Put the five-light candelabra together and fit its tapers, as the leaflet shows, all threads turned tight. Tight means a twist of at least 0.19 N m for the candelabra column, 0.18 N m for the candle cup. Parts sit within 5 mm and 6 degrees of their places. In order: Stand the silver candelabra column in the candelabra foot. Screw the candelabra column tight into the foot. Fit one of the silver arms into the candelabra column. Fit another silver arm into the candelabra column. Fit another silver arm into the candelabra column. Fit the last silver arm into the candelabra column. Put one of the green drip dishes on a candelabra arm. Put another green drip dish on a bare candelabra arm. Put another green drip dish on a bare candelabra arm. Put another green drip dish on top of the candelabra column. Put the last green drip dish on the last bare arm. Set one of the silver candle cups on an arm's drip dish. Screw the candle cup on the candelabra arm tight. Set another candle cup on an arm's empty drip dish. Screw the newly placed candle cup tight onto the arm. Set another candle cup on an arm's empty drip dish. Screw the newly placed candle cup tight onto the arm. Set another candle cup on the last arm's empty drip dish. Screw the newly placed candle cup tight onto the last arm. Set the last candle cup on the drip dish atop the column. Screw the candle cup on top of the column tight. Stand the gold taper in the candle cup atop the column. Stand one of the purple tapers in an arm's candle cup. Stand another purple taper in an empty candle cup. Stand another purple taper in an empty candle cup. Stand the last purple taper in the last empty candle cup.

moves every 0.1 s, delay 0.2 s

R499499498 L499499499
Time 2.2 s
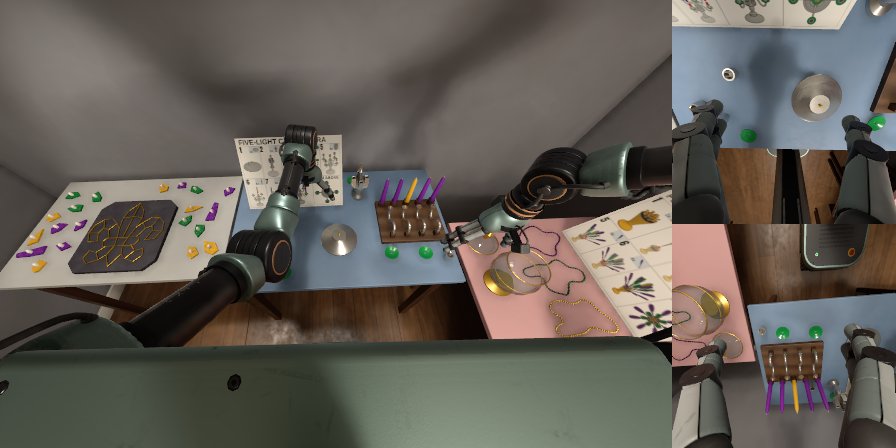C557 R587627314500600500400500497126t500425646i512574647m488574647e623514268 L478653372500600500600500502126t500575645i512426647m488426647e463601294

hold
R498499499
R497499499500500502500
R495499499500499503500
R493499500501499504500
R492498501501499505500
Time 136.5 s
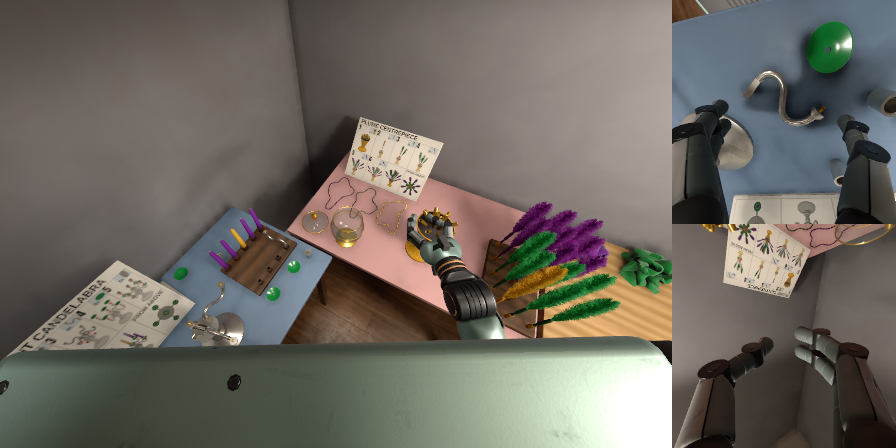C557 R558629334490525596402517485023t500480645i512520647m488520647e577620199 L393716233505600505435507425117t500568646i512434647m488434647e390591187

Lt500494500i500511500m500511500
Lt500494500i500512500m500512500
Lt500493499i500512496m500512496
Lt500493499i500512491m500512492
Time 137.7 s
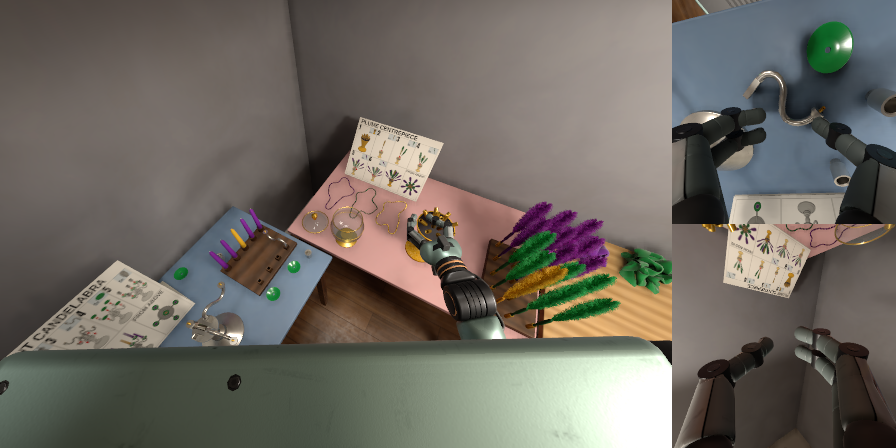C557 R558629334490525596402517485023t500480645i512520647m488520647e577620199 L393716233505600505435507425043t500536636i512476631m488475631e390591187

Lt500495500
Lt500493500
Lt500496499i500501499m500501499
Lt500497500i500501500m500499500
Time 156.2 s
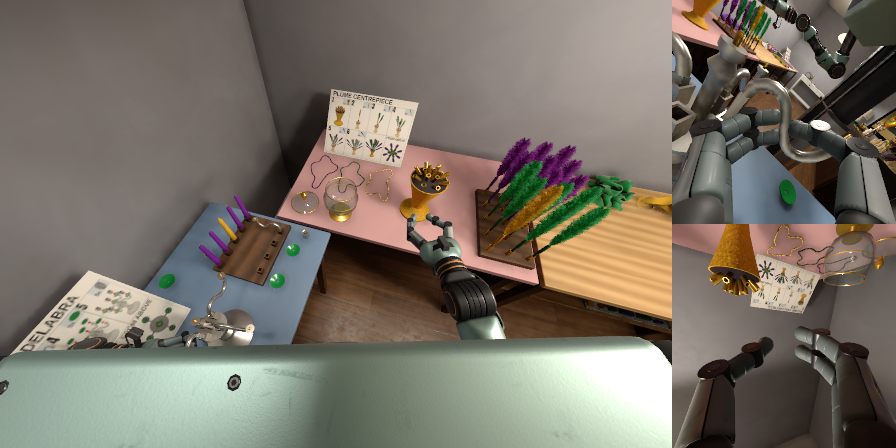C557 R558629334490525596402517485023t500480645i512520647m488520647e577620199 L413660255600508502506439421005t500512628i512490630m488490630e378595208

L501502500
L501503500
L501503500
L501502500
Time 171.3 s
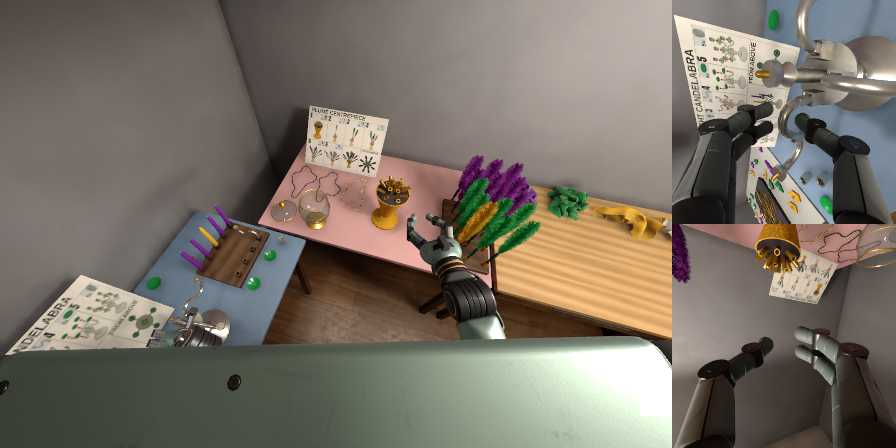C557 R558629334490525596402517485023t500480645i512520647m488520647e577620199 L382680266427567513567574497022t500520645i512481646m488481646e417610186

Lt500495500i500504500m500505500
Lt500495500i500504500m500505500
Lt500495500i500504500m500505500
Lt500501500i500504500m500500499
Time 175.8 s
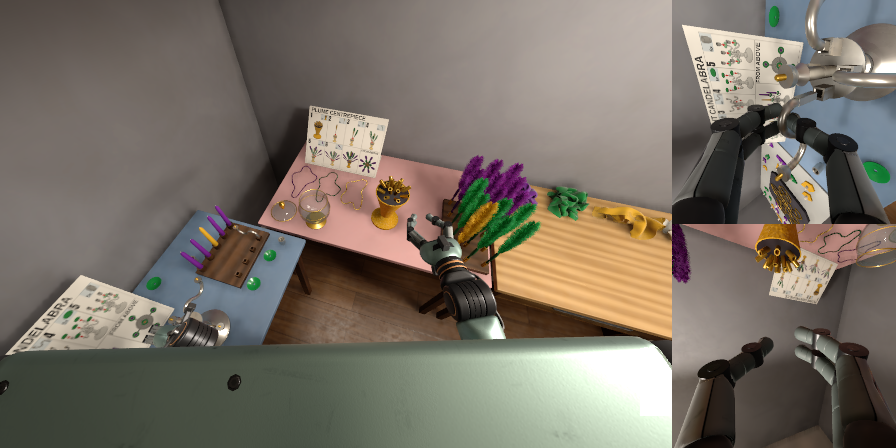C557 R558629334490525596402517485023t500480645i512520647m488520647e577620199 L381674266426567509566574487003t500510645i512490646m488490646e414610187

hold
hold
hold
hold
hold
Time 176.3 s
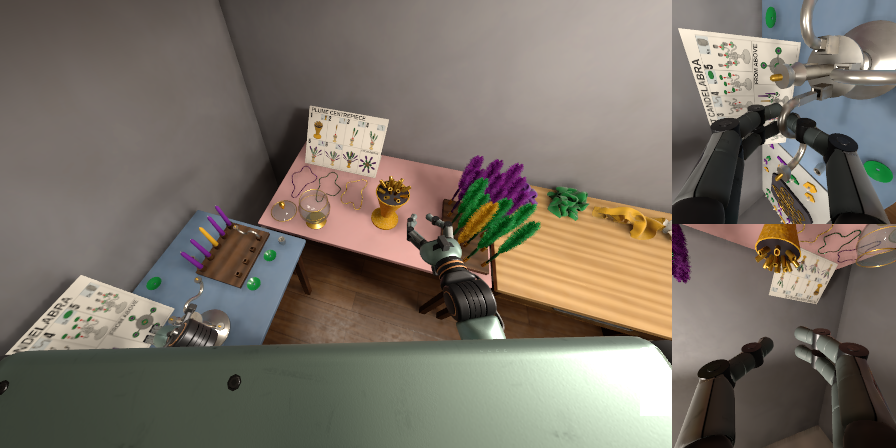C557 R558629334490525596402517485023t500480645i512520647m488520647e577620199 L381675266427568509566574485003t500510645i512490646m488490646e413610187

L500500501
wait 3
L501499500500500499500
L501500499
L501501499
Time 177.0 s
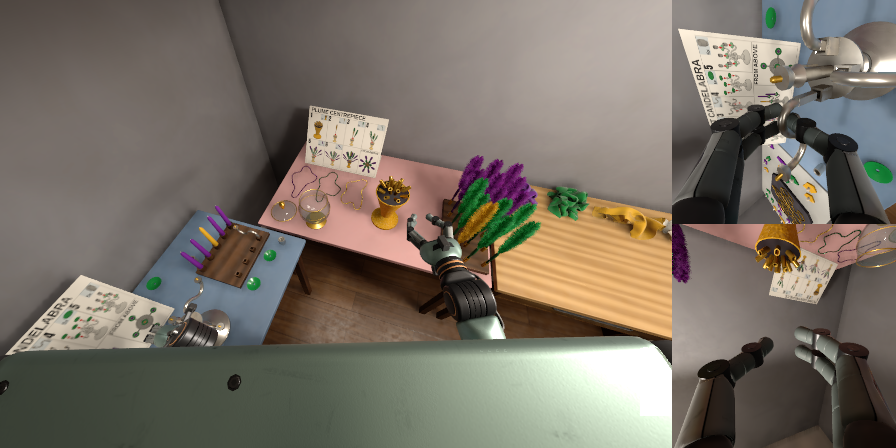C557 R558629334490525596402517485023t500480645i512520647m488520647e577620199 L381675267427568509566574485003t500510645i512490646m488490646e413610187

L501502500
L500502500
L500503500
L500504500
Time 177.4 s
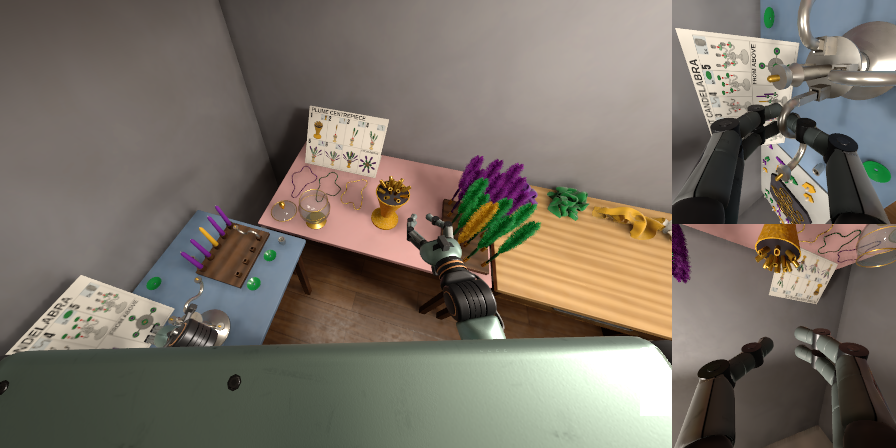C557 R558629334490525596402517485023t500480645i512520647m488520647e577620199 L382676267427568509567573485003t500510645i512490646m488490646e413610187

L501504500m500519490
L500505500
L500505500
L501505500
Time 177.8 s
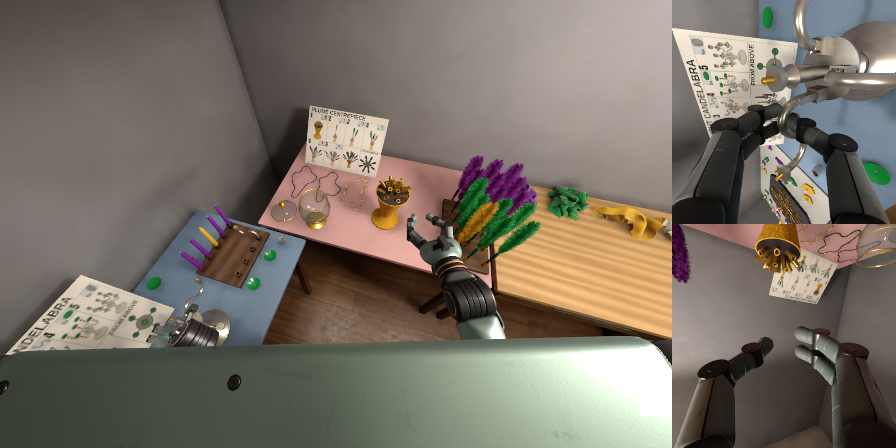C557 R558629334490525596402517485023t500480645i512520647m488520647e577620199 L382678267427568509567573485003t500510645i512490646m488490646e414611188

L501505499
L500505499
L500505500
L501505500
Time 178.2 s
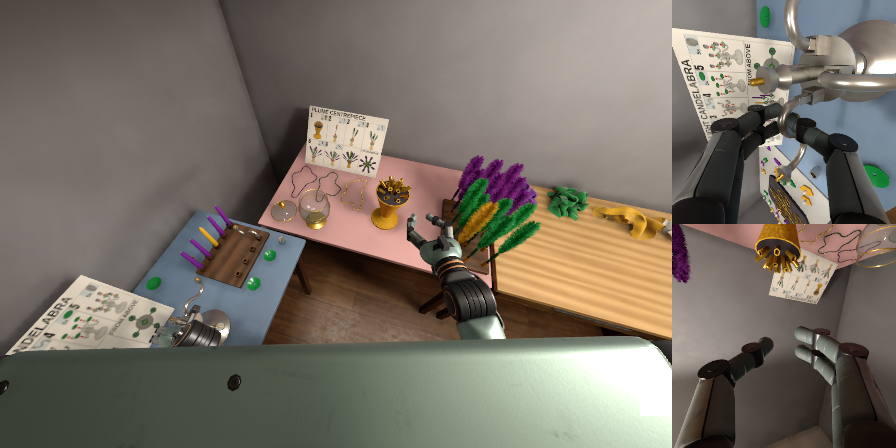C557 R558629334490525596402517485023t500480645i512520647m488520647e577620199 L382680267427568509567573485003t500510645i512490646m488490646e416611188

L501504500
L500502500
L500502500
L500502500
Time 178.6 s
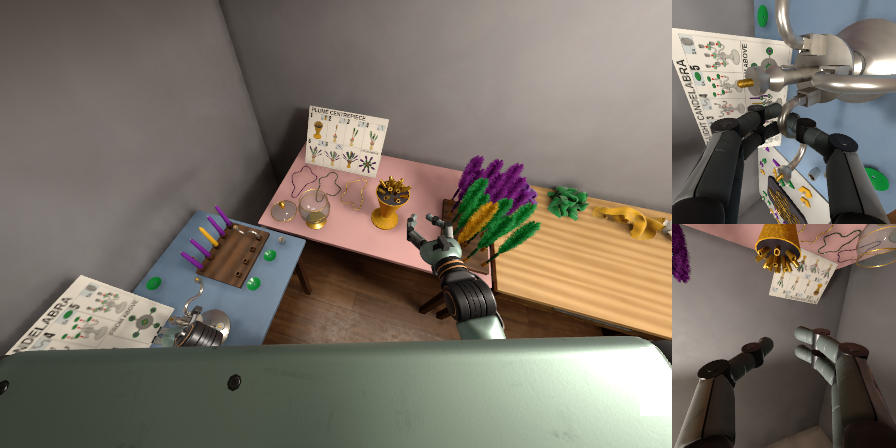C557 R558629334490525596402517485023t500480645i512520647m488520647e577620199 L382682267427568509567573485003t500510645i512490646m488490646e417612188

hold
hold
Lt500483492i500513495m500515494
Lt500494497i500504498m500505498
Lt500501500i500499500m500499500
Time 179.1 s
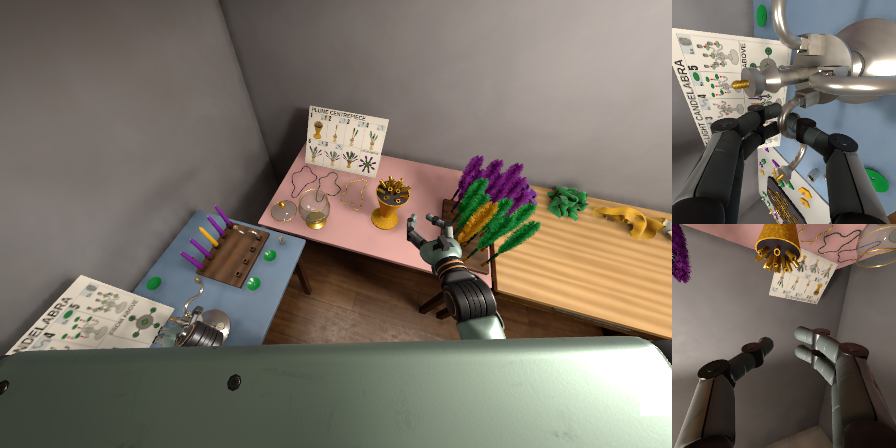C557 R558629334490525596402517485023t500480645i512520647m488520647e577620199 L381683267427568509567573485003t500510645i512490646m488490646e417613189

Lt500502500i500498500m500498500
Lt500503500i500497500m500497500
Lt500504500i500496500m500497500
Lt500509500i500493500m500493500
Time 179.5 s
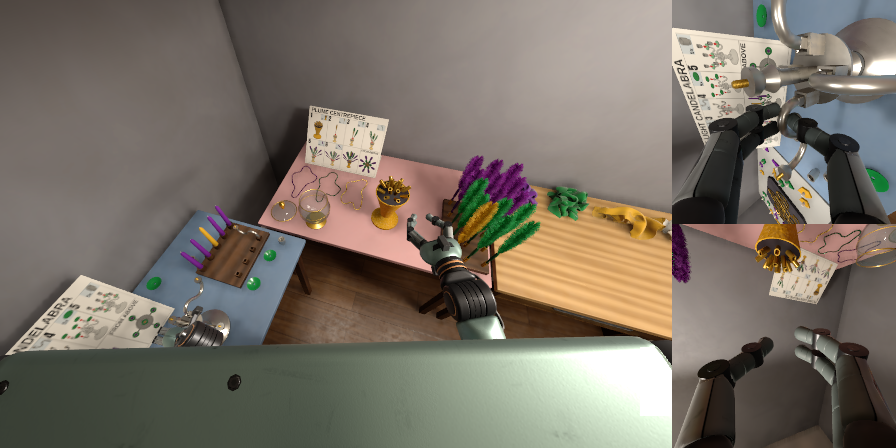C557 R558629334490525596402517485023t500480645i512520647m488520647e577620199 L382683267427568509567573485007t500512645i512488646m488488647e417613189

Lt500507500
hold
hold
hold
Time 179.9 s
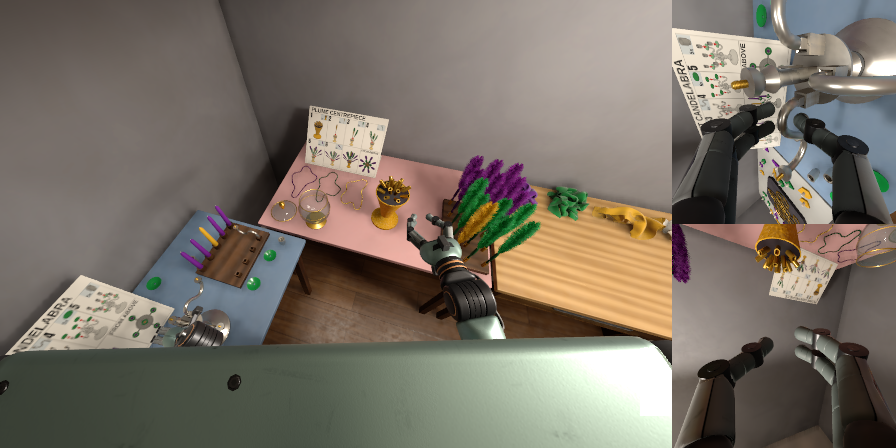C557 R558629334490525596402517485023t500480645i512520647m488520647e577620199 L382683267427568509567573485023t500521645i512481646m488481647e417613189

hold
L505495499
L511490498
L515486498
L517483499500501499500
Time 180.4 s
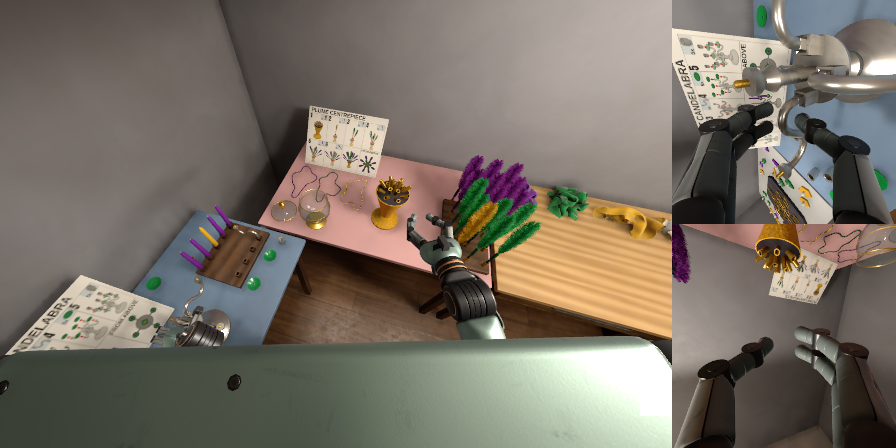C557 R558629334490525596402517485023t500480645i512520647m488520647e577620199 L383682266427568509567573485023t500521645i512480646m488480647e418613188

L518479502499503498500
L519476507498507497500
L514476520493517496500
L507476533487528495500
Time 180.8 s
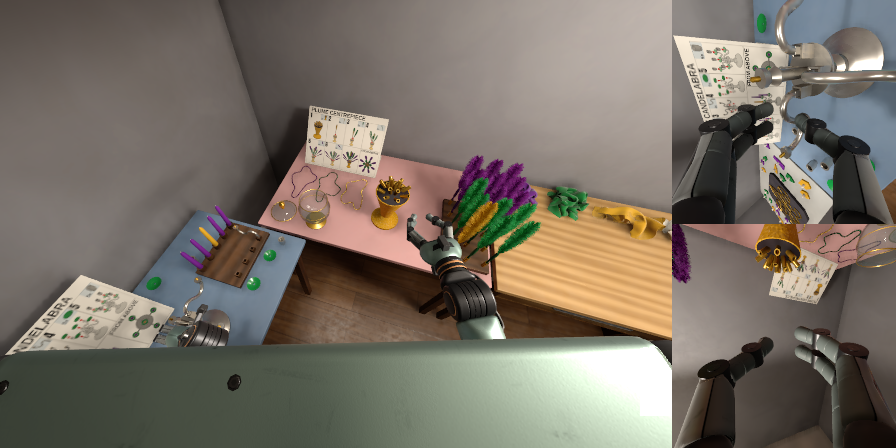C557 R558629334490525596402517486023t500480645i512520647m488520647e576620199 L390674267429570511568571482023t500521645i512480646m488480647e424612185

L502476540483537496500
L501480539482540498500
L501491530484535500500
L501503518489525501500
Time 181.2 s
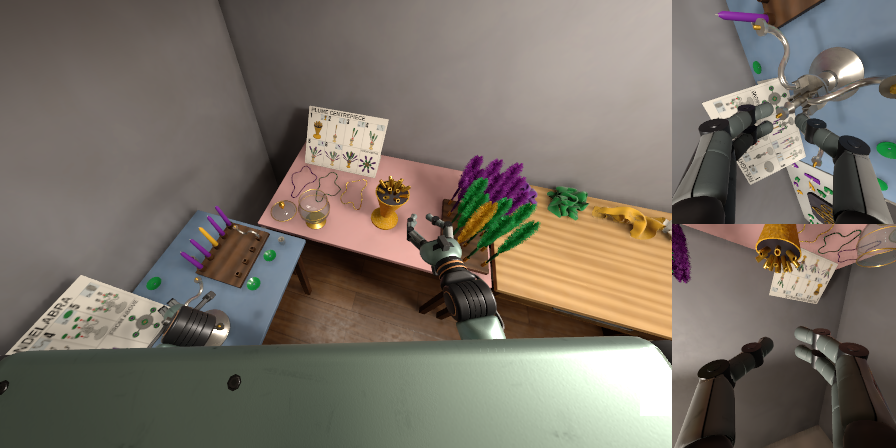C557 R558629334490525596402517485023t500480645i512520647m488520647e576620199 L393665281441577524555560442023t500521645i512480646m488480647e413611188

L501504508494514500500
hold
hold
hold
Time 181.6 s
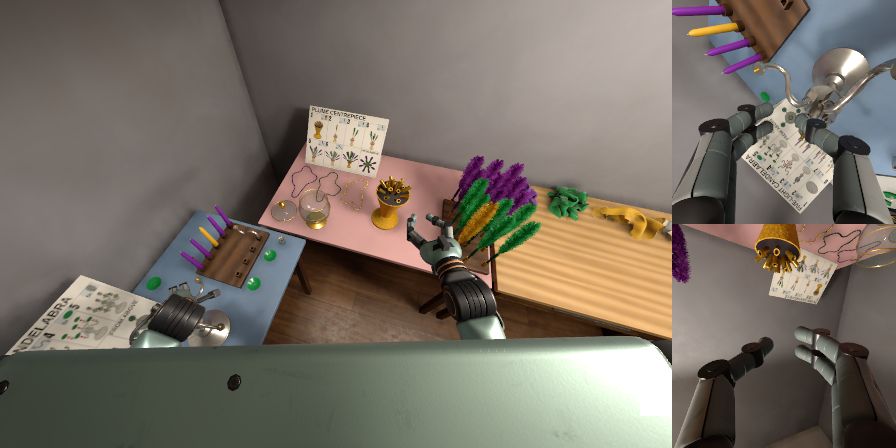C557 R558629334490525596402517485023t500480645i512520647m488520647e577620199 L394665288450581530533551420023t500521645i512480646m488480647e400608195

L500500500 B501500500
B509501500
B524504500
B540506499
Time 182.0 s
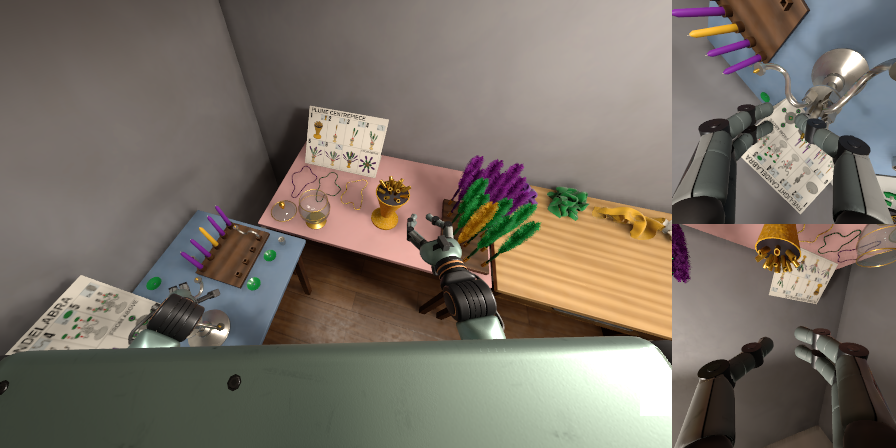C557 R558629334490525596402517485023t500480645i512520647m488520647e577620199 L394665288450581531534551421023t500521645i512480646m488480647e399607195

B549508499
B548507499
B539506500
B523503500
